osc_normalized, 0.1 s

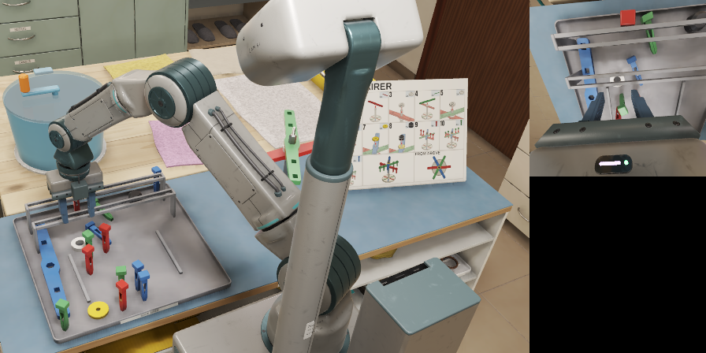R 600 255 929, 1 1 -100, -3 -100 -1, 49. Base. Camera -497 534 1901, 65 -46 -60, -51 -85 10

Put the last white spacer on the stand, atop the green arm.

[0.003, 0.008, -0.062, 0.000, 0.000, 0.000, 0.12, 0.000, 0.000, 0.000]
